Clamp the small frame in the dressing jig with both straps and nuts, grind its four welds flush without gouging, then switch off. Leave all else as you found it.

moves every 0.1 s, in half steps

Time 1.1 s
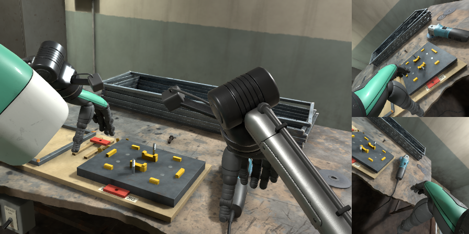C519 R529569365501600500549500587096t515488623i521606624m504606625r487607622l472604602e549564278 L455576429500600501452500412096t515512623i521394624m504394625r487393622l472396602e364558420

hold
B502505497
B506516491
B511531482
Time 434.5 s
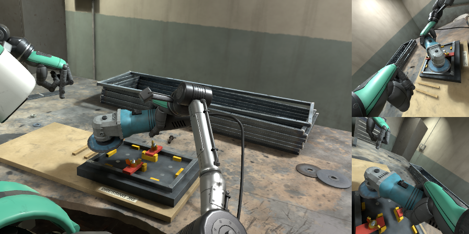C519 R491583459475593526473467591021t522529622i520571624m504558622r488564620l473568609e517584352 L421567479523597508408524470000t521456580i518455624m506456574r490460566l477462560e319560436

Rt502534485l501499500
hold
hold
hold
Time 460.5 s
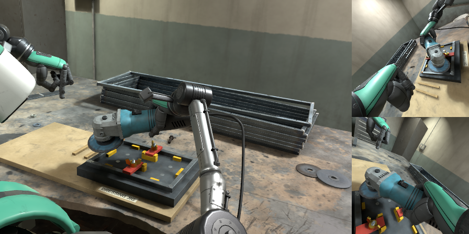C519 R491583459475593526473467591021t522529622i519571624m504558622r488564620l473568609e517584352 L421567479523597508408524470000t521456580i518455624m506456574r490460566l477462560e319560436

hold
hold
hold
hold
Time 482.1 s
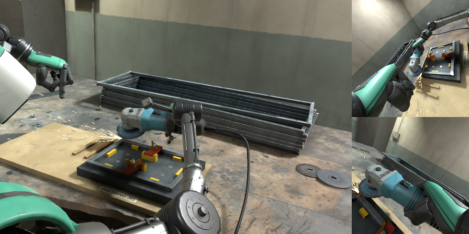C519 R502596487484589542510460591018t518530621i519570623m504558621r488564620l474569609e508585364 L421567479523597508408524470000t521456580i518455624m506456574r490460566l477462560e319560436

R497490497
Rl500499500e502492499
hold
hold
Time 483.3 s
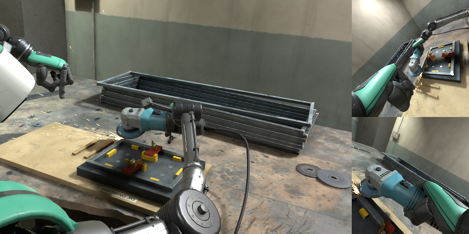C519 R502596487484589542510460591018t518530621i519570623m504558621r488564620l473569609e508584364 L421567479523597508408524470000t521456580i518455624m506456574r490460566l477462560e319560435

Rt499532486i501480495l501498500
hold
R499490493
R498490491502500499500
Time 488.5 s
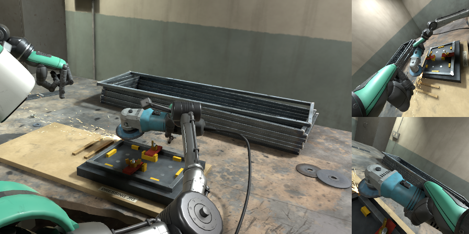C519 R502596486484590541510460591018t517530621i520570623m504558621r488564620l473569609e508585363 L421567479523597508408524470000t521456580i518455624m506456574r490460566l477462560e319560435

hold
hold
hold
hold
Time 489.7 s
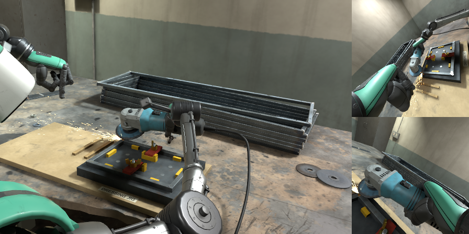C519 R502596486484590541510460591018t517530621i520570623m504558621r488564620l473569609e508584364 L421567479523597508408524470000t521456580i518455624m506456574r490460566l477462560e319560436

R497490503
hold
R496490498
hold
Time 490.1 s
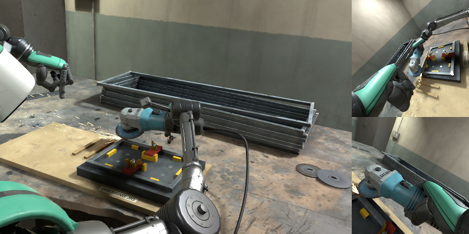C519 R502596487484590541511460591018t517530621i520570623m504558621r488564620l473569609e507584364 L421567479523597508408524470000t521456580i518455624m506456574r490460566l477462560e319560436

hold
hold
hold
hold
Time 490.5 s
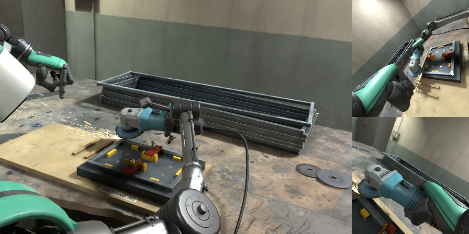C519 R501596487484590541510460591018t517530621i520570623m504558621r488564620l473569609e507584364 L421567479523597508408524470000t521456580i518455624m506456574r490460566l477462560e319560436

hold
hold
hold
Rt500532486
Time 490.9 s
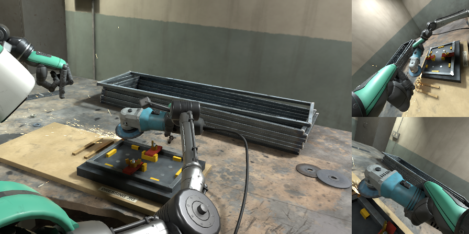C519 R501596487484590541510460591018t517530621i520570623m504558621r488564620l473569609e507584364 L421567479523597508408524470000t521456580i518455624m506456574r490460566l477462560e319560436

hold
R499490496
R500490494
R501490492
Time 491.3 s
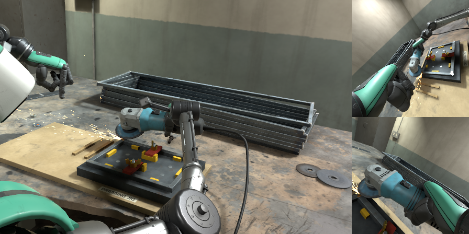C519 R502596487484590541510460591018t517530621i520570623m504558621r488564620l473569609e508584364 L421567479523597508408524470000t521456580i518455624m506456574r490460566l477462560e319560435

R501490492
R499490493
R500490494
hold
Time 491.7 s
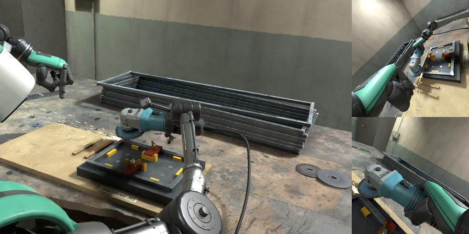C519 R502596486484590541510460591018t517530621i520570623m504558621r488564620l473569609e508584363 L421567479523597508408524470000t521456580i518455624m506456574r490460566l477462560e319560436

hold
hold
hold
hold
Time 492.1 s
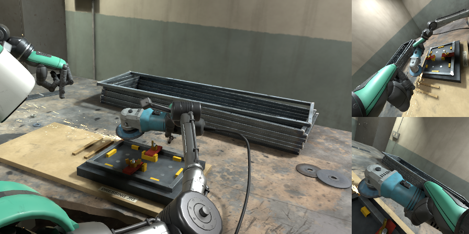C519 R502596486484590541510460591018t517530621i520570623m504558621r488564620l473569609e508585363 L421567479523597508408524470000t521456580i518455624m506456574r490460566l477462560e319560436

hold
hold
hold
hold
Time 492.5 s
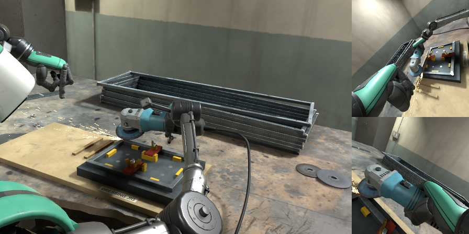C519 R502596486484590541510460591018t517530621i520570623m504558621r488564620l473569609e508584363 L421567479523597508408524470000t521456580i518455624m506456574r490460566l477462560e319560436

R497490497
R497490500
R496490501
R497490503
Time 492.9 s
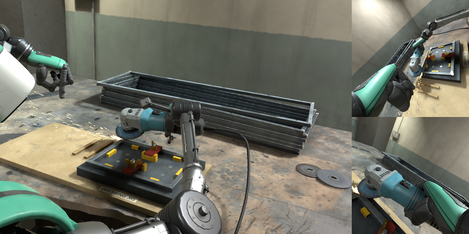C519 R502596487484590541510460591018t517530621i520570623m504558621r488564620l473569609e508584364 L421567479523597508408524470000t521456580i518455624m506456574r490460566l477462560e319560435

R496490501
R497490500
R497490500
hold
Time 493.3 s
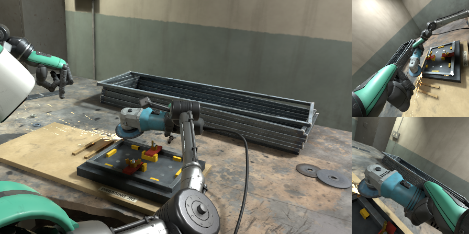C519 R501596487484590541510460591018t517530621i520570623m504558621r488564620l473569609e507584364 L421567479523597508408524470000t521456580i518455624m506456574r490460566l477462560e319560436

hold
hold
hold
hold
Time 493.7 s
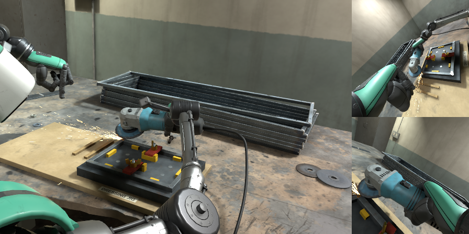C519 R501596488484590541510460591018t517530621i520570623m504558621r488564620l473569609e507584365 L421567479523597508408524470000t521456580i518455624m506456574r490460566l477462560e319560436

hold
hold
hold
Rt501532487l500498500
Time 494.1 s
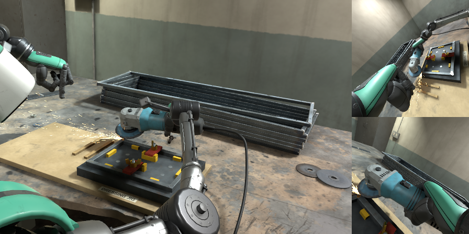C519 R501596488484590541510460591018t517530621i520570623m504558621r488564620l473569609e507584365 L421567479523597508408524470000t521456580i518455624m506456574r490460566l477462560e319560436

hold
hold
hold
R498490494
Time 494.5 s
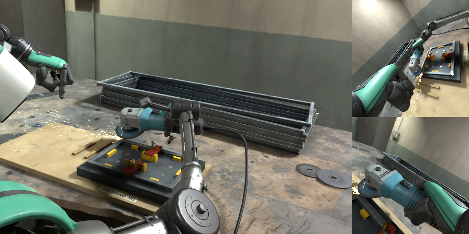C519 R501596488484590541510460591018t517530621i520570623m504558621r488564620l472569609e507584365 L421567479523597508408524470000t521456580i518455624m506456574r490460566l477462560e319560436

hold
R499490493
R499490493
R499490490
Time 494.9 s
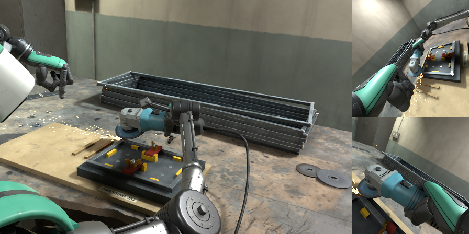C519 R502596487484590541510460591018t517530621i520570623m504558621r488564620l472569609e508584364 L421567479523597508408524470000t521456580i518455624m506456574r490460566l477462560e319560436

hold
R499490493
hold
hold
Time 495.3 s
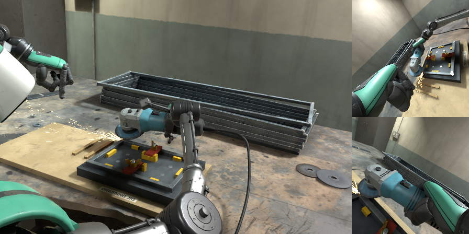C519 R502596486484590541510460591018t517530621i520570623m504558621r488564620l472569609e508585363 L421567479523597508408524470000t521456580i518455624m506456574r490460566l477462560e319560435

hold
hold
hold
hold
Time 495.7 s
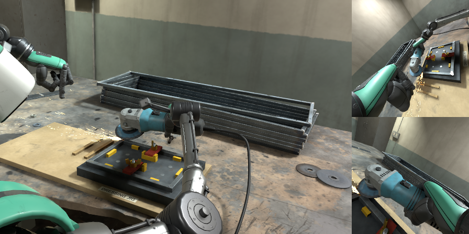C519 R502596486484590541510460591018t517530621i520570623m504558621r488564620l472569609e508585363 L421567479523597508408524470000t521456580i518455624m506456574r490460566l477462560e319560435

hold
hold
hold
hold
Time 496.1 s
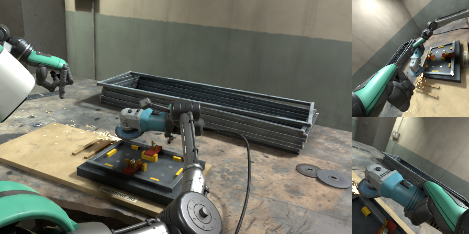C519 R502596486484590541510460591018t517530621i520570623m504558621r488564620l472569609e508585363 L421567479523597508408524470000t521456580i518455624m506456574r490460566l477462560e319560435

hold
hold
R499490498
R498490501
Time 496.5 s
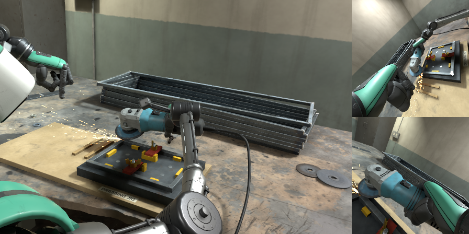C519 R502596486484590541510460591018t517530621i520570623m504558621r488564620l472569609e508585363 L421567479523597508408524470000t521456580i518455624m506456574r490460566l477462560e319560436

R497488503
R497488503
R496490501
hold
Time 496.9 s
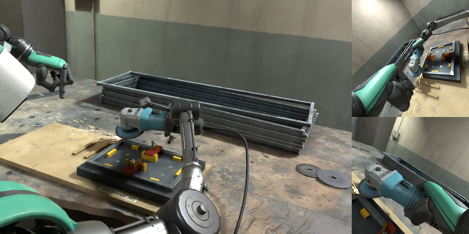C519 R501596487484590541510460591018t517530621i520570623m504558621r488564620l473569609e507584364 L421567479523597508408524470000t521456580i518455624m506456574r490460566l477462560e319560436

R497490497
hold
Rl502498500
hold
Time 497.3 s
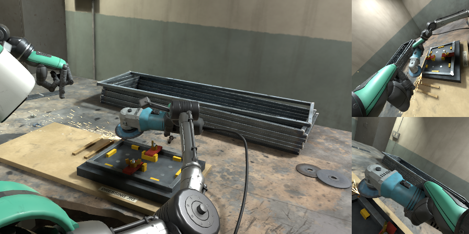C519 R501596487484590541510460591018t517530621i520570623m504558621r488564620l473569609e507584364 L421567479523597508408524470000t521456580i518455624m506456574r490460566l477462560e319560436

hold
hold
hold
hold
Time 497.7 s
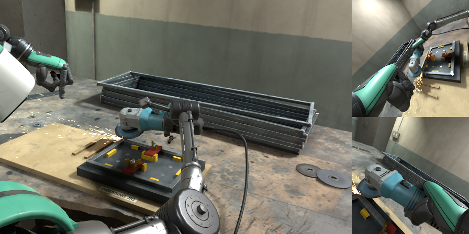C519 R501596487484590541510460591018t517530621i520570623m504558621r488564620l474569609e507584364 L421567479523597508408524470000t521456580i518455624m506456574r490460566l477462560e319560436

hold
hold
hold
hold
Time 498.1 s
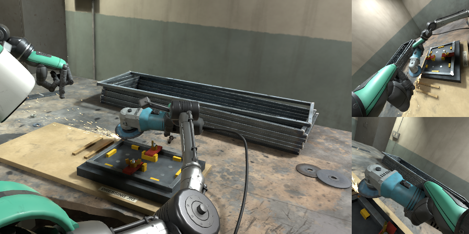C519 R501596487484590541510460591018t517530621i520570623m504558621r488564620l474569609e507584364 L421567479523597508408524470000t521456580i518455624m506456574r490460566l477462560e319560436

Rl500498500
hold
R499490496
R500490494
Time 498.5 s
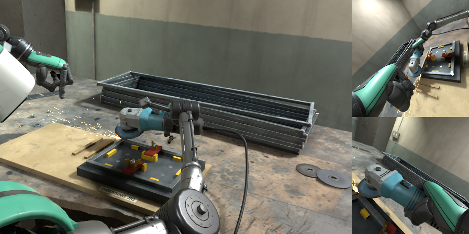C519 R501596487484590541510460591018t517530621i520570623m504558621r488564620l473569609e507584364 L421567479523597508408524470000t521456580i518455624m506456574r490460566l477462560e319560436

R502490493
R501490492
R501490492
hold
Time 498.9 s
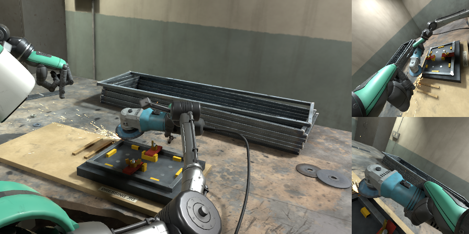C519 R502596486484590541510460591018t517530621i520570623m504558621r488564620l473569609e508585364 L421567479523597508408524470000t521456580i518455624m506456574r490460566l477462560e319560436

R500490494
hold
hold
hold
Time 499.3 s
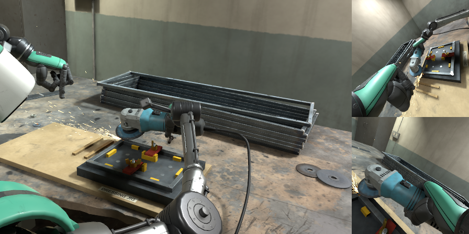C519 R502596486484590541510460591018t517530621i520570623m504558621r488564620l473569609e508585363 L421567479523597508408524470000t521456580i518455624m506456574r490460566l477462560e319560435

hold
hold
hold
hold
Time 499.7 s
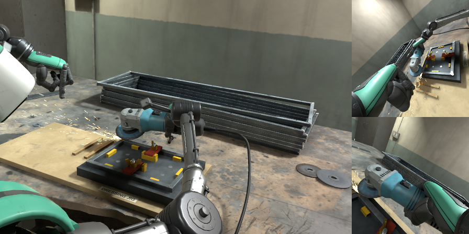C519 R502596486484590541510460591018t517530621i520570623m504558621r488564620l473569609e508585363 L421567479523597508408524470000t521456580i518455624m506456574r490460566l477462560e319560435

hold
hold
hold
hold
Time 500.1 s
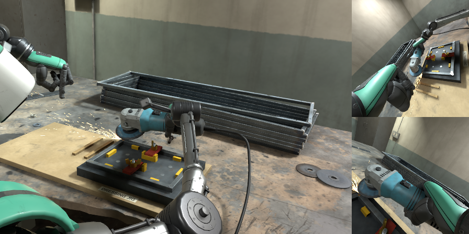C519 R502596486484590541510460591018t517530621i520570623m504558621r488564620l473569609e508585363 L421567479523597508408524470000t521456580i518455624m506456574r490460566l477462560e319560436

hold
hold
R497490497
R497490500
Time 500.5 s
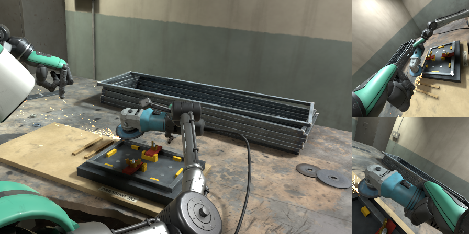C519 R502596486484590541510460591018t517530621i520570623m504558621r488564620l473569609e508585363 L421567479523597508408524470000t521456580i518455624m506456574r490460566l477462560e319560436

R496490501
R497488503
R496488501
R497488500
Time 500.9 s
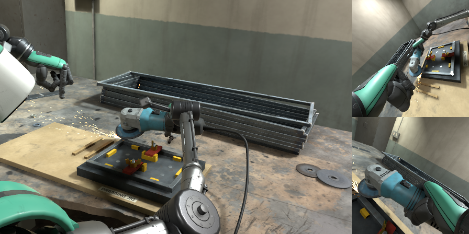C519 R502596487484590541510460591018t517530621i520570623m504558621r488564620l473569609e507584364 L421567479523597508408524470000t521456580i518455624m506456574r490460566l477462560e319560436

R497490500
hold
hold
hold
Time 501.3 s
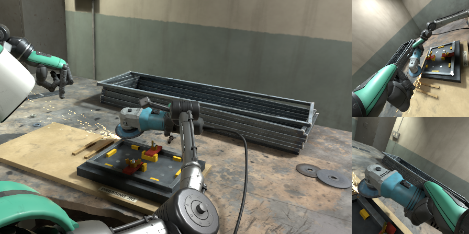C519 R501596488484590541510460591018t517530621i520570623m504558621r488564620l473569609e507584365 L421567479523597508408524470000t521456580i518455624m506456574r490460566l477462560e319560436

hold
hold
hold
hold
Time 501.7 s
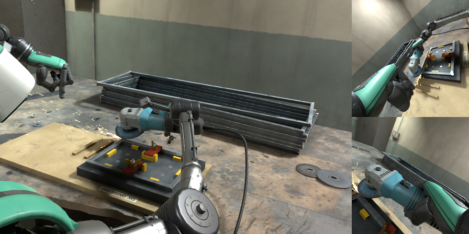C519 R501596488485590541510460591018t517530621i520570623m504558621r488564620l473569609e507584365 L421567479523597508408524470000t521456580i518455624m506456574r490460566l477462560e319560436

hold
hold
hold
R499490496
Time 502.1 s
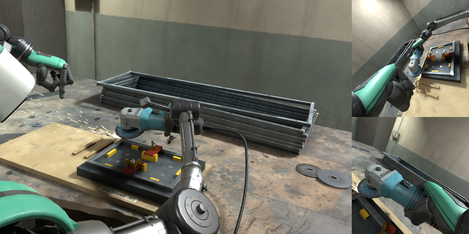C519 R501596488484590541510460591018t517530621i520570623m504558621r488564620l473569609e507584365 L421567479523597508408524470000t521456580i518455624m506456574r490460566l477462560e319560436

R499490493
R501490492
R501490492
R501490492
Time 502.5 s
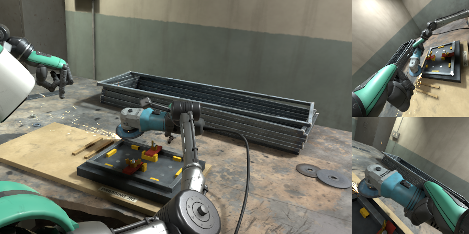C519 R502596487485590541510460591018t517530621i520570623m504558621r488564620l473569609e508584364 L421567479523597508408524470000t521456580i518455624m506456574r490460566l477462560e319560436

R499490493
R499490493
hold
R500490494
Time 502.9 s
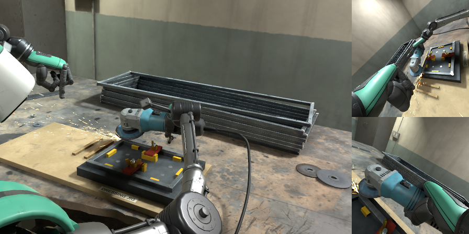C519 R502596486484590541510460591018t517530621i520570623m504558621r488564620l473569609e508585363 L421567479523597508408524470000t521456580i518455624m506456574r490460566l477462560e319560435

hold
hold
hold
hold
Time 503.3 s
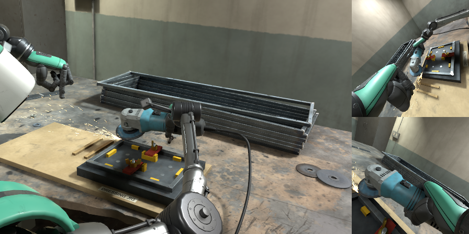C519 R502596486484590541510460591018t517530621i520570623m504558621r488564620l473569609e508585363 L421567479523597508408524470000t521456580i518455624m506456574r490460566l477462560e319560436

hold
hold
hold
hold
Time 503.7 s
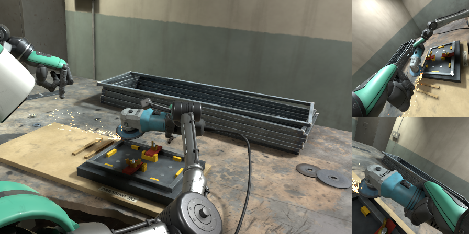C519 R502596486484590541510460591018t517530621i520570623m504558621r488564620l473569609e508585363 L421567479523597508408524470000t521456580i518455624m506456574r490460566l477462560e319560436

hold
hold
hold
R497490497
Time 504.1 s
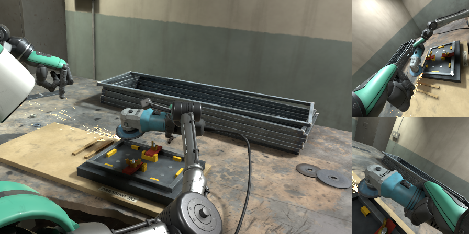C519 R502596486484590541510460591018t517530621i520570623m504558621r488564620l473569609e508585363 L421567479523597508408524470000t521456580i518455624m506456574r490460566l477462560e319560436

hold
R497488500t502531487l500498500
R497488503
R497488503
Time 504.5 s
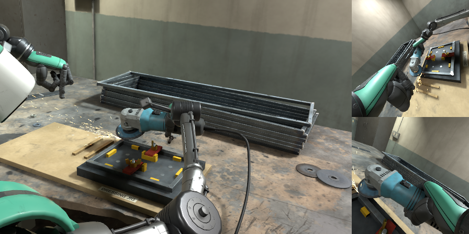C519 R502596487484590541510460591018t518530621i520570623m504558621r488564620l473569609e508585364 L421567479523597508408524470000t521456580i518455624m506456574r490460566l477462560e319560436

R496490501
hold
R496490498
hold
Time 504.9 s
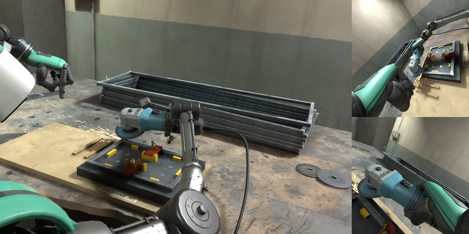C519 R502596487485590541510460591018t518530621i520570623m504558621r488564620l473569609e507584364 L421567479523597508408524470000t521456580i518455624m506456574r490460566l477462560e319560436

hold
hold
hold
hold
